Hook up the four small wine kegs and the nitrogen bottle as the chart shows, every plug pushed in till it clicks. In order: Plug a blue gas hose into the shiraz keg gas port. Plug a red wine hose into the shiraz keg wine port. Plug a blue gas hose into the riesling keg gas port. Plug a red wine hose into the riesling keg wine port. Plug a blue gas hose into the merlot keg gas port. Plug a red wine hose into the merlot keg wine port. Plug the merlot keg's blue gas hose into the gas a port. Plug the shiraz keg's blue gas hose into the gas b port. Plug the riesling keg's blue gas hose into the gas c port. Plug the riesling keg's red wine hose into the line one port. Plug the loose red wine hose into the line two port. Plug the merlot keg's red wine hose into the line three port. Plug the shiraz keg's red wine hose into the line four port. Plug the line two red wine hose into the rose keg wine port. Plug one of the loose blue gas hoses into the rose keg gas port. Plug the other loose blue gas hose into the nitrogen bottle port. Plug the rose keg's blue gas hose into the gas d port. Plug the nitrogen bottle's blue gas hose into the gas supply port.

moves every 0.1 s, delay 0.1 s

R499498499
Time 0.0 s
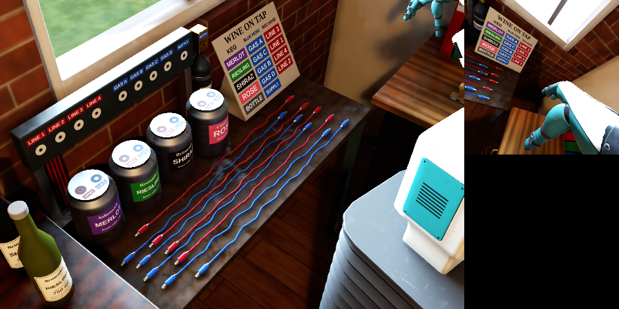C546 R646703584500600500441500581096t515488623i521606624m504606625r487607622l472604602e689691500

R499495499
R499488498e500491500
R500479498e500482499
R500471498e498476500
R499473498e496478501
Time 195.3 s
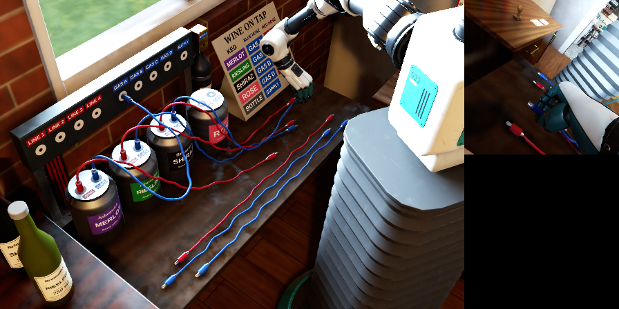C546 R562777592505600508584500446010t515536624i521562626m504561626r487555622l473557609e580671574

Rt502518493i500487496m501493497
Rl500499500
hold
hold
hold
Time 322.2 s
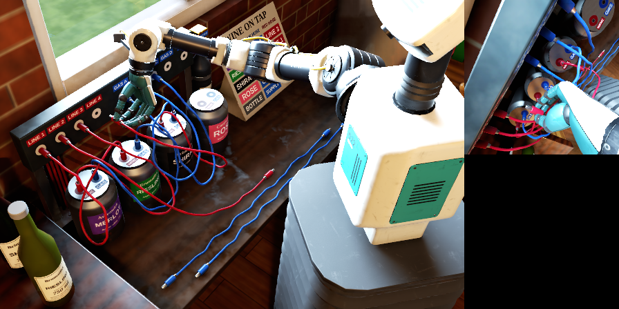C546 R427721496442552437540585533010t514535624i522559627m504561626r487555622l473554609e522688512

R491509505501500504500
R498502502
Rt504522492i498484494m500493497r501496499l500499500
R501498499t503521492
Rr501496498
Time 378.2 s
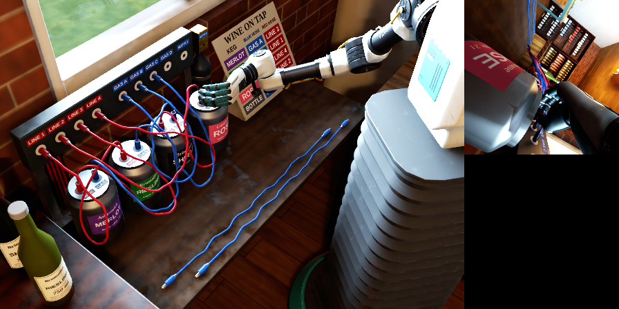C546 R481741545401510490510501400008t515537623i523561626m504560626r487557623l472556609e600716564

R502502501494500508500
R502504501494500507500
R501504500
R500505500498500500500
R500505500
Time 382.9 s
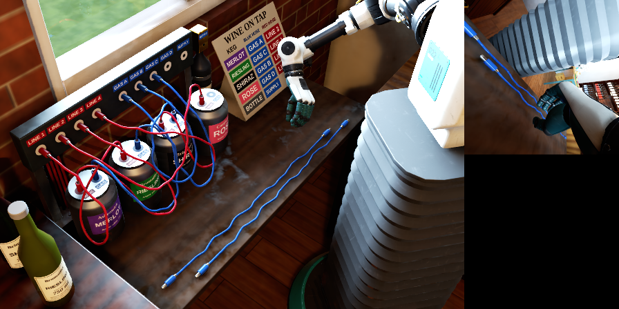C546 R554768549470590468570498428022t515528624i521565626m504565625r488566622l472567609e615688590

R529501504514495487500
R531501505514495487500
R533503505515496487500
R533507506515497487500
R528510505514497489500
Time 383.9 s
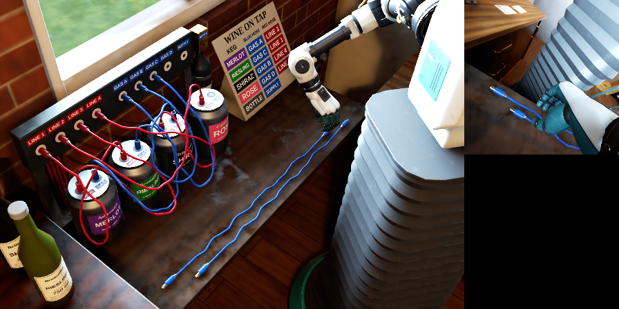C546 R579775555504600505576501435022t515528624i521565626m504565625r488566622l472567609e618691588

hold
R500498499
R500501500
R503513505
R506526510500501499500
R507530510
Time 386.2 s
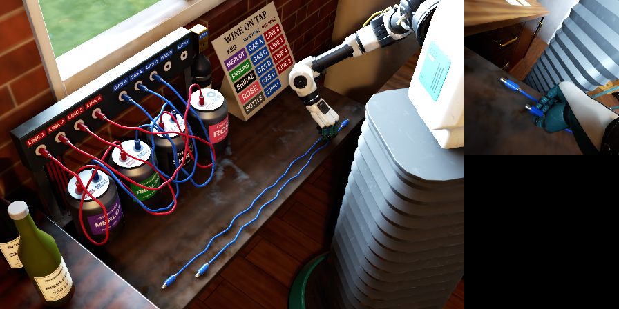C546 R582792559505600504576499435013t516531625i521559626m504559625r488555622l472557610e621703580

Rt500509498i500493499
Rt501513497i499491498m500499499
hold
hold
hold
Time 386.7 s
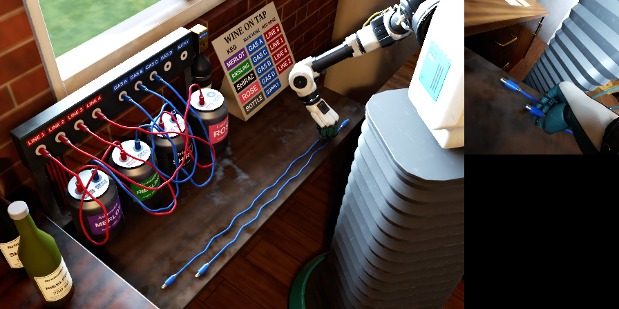C546 R582792559505600504576499435012t515532624i521558626m504559625r488554622l473554610e621703580

R498498500t501518495i499488496m500497499
R498493500t503527490i499484494m500494498
R499483500t503528489i499482493
R500473499t503528488m501493497
R500466499t503528488r500497499
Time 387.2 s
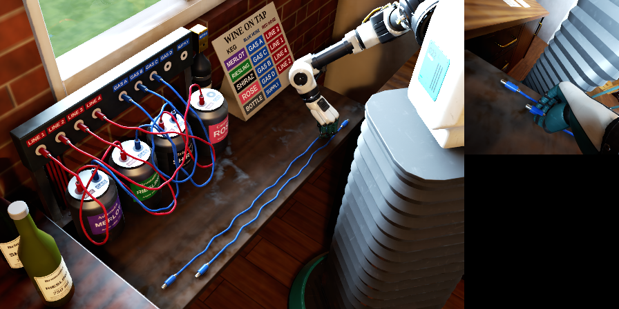C546 R582787560505600505576500435010t515534624i522559626m504558625r487554622l473554610e621698584

R499465498i498481492l500499500
R499476498
R499489499
Rt502525490i500482493
Rt502520493i501485495m500495498
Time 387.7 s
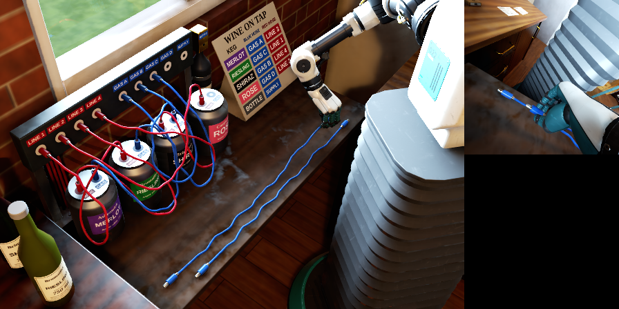C546 R581777559505600505576500435010t515534624i520559626m504558625r487553622l472553610e619688590

R500499499
R497495498498500501500
R492487496494499502500
R484480492489498504500
R475478488485498506500
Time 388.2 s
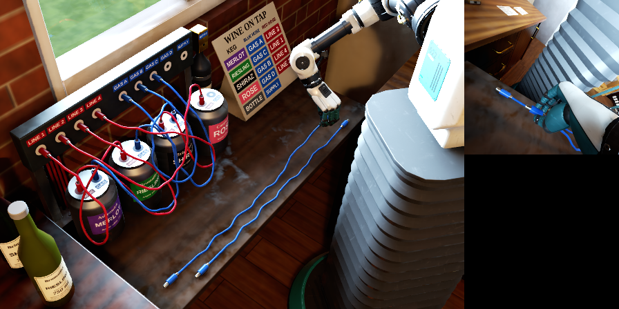C546 R579773558502600497577497436010t515534624i522559627m504558625r487553622l472553610e617685592

R470480486483499508500
R468482485483499510500t502523492i498484494m500494498
R469485485483500511500t502524491i498483494
R470486485483501511500
R472487485484502511500t502525490i498482493m501493497l500499500
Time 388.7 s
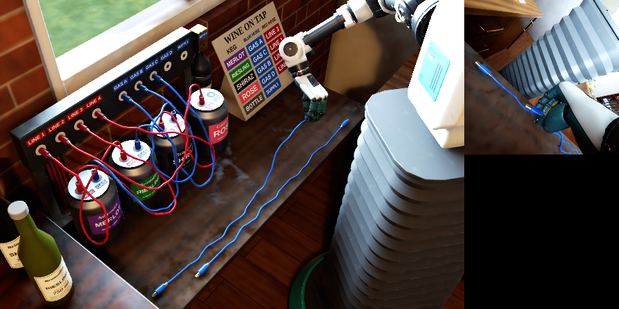C546 R563765550486594468578491438010t515534624i522559627m504558625r487553622l472553610e614685591

R473486486484503511500t502526490r500497499
R475485487484504511500
R475484488485504512500
R477483489486505512500t502522492i500484494m500494498
R478482490486506512500
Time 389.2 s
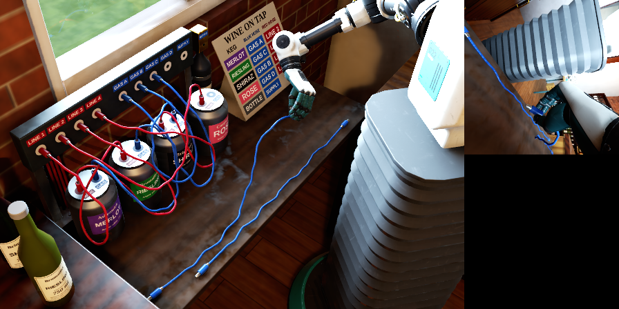C546 R549757543466577446576489436010t515534625i520559627m504558625r487553622l472552610e613688590

R479480491486507513500
R479479493487507514500
R479479494487508514500
R478479496488509514500
R476479498489510513500t502525491i499482494m501493497
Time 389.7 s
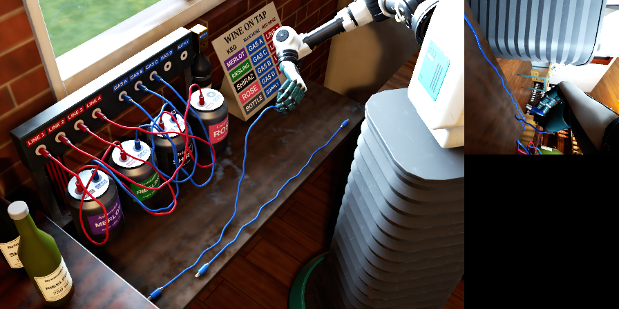C546 R538747540443553437570490429010t515534625i521559627m504558626r487551622l472552610e615687591

R473479500491511514500t503527489i499481492r501498500
R470480502492512514500t503530488i498479492m501491496
R467481506493513513500l500499500
R461481511494514513500
R456482515496515513500r500497499
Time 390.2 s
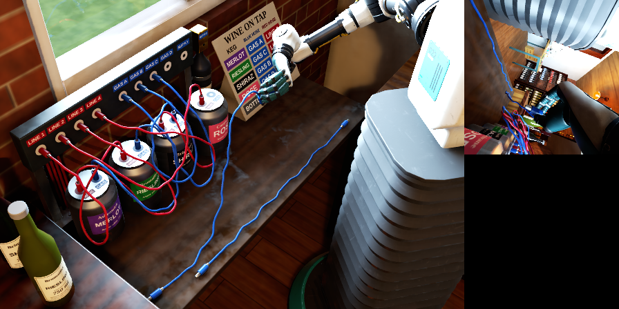C546 R521736543421530446555494417009t515535625i522558627m504558626r487551623l472551610e615689589

R453485517497515512500
R451488519498516511500
R451493518499517510500
R452499517499518510500
R460506513499516508500
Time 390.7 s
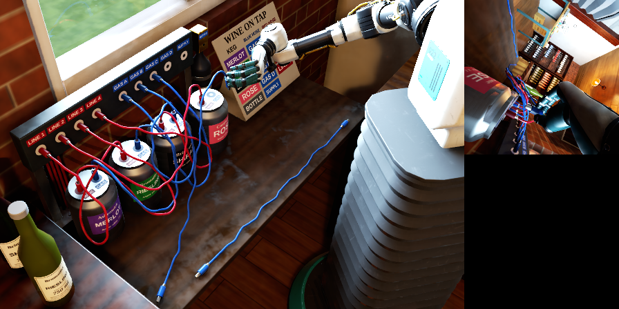C546 R496731554406511469531500405009t515535625i521558627m504558626r487551623l472551610e608702581

R471511507500513506500
R484510502501508504500
R493506500501504502500
Rt502523492i499482494m500493497
Ri499483494
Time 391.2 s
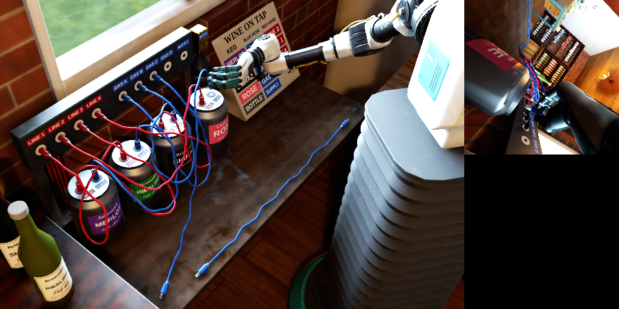C546 R488735557402505481519501402009t515534625i522558627m504558626r487551623l472551610e603709574

hold
Ri497483494m501493497l500499500
hold
R501500499497502501500
R502502498492504502500
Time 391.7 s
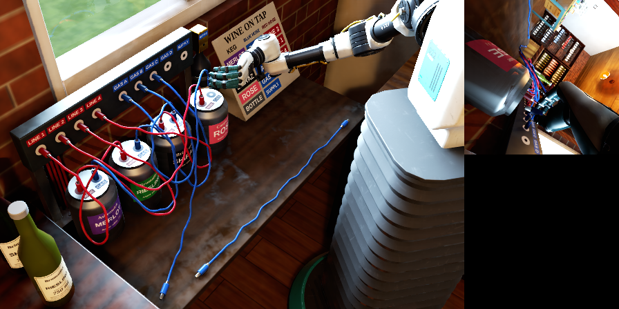C546 R488735557402505482518500402009t514533625i522557627m504558626r487551623l472550610e604709573

R502505497488506502500
R502505497488506503500
R502506497491505502500
R501505498
R500505498
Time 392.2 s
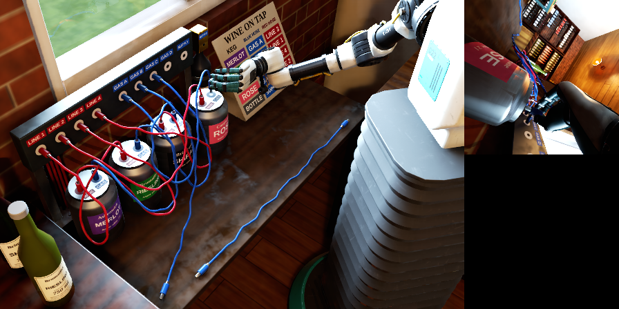C546 R489738556401499490510485402009t514533625i522557627m504558626r487551623l472550610e606714568

R500505499
R500506499
R500505499
R499503499
R500502499499500500500t504527490i498482493m500492497r501495498
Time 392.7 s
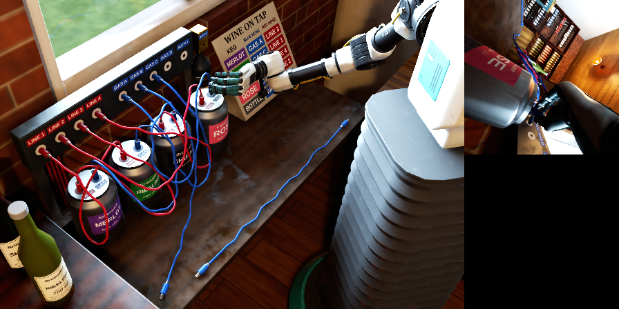C546 R488741556401498490510485402009t514533625i522557627m504558626r487551623l472550610e604715566

Rt504530488i498480492m500491496r501494497
Rt505532486i497479491m501490495
hold
Rt504533486i493481492
Rt506541480i492477489m500488494r502494497
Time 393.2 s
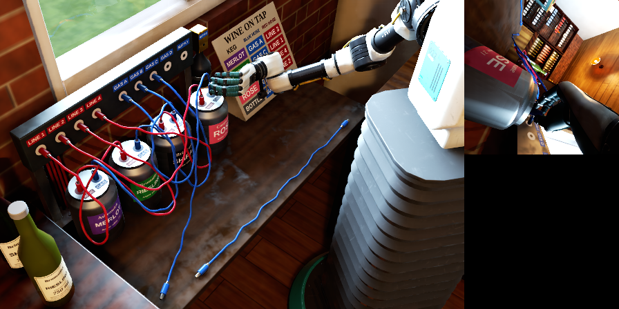C546 R489740556401498489511484402008t514533625i526556627m504557626r487551622l472550610e604716565

R501504501t506542478i493475488r502493497
R501505501t507543478i496473488
R501507500499500499500m502487494l500499500
R500506500498500499500
hold
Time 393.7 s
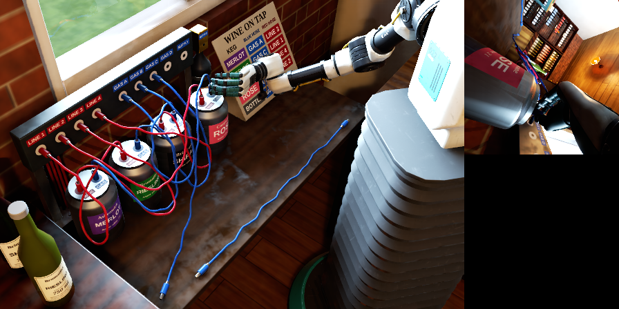C546 R489742556401497489511483402008t513535625i522557627m504558626r487551623l472549610e603716564

hold
hold
R501505500
R501507500499501499500
R501509500498501499500
